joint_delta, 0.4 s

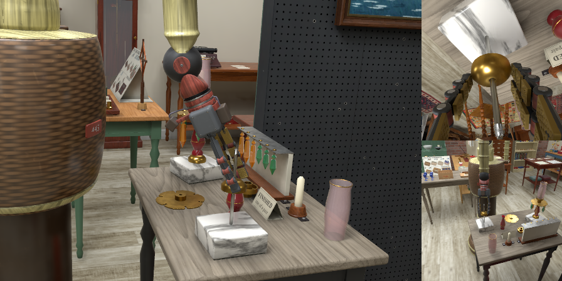R joints -17 9 83 83 0 -22 10, 476 134 164, 44 13 -89, -14 99 8, 56. Torso joints 477. Base. Camera 683 -865 524, -25 93 -26, 96 27 6

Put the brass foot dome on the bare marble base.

R500600506428499466501492 B500500500
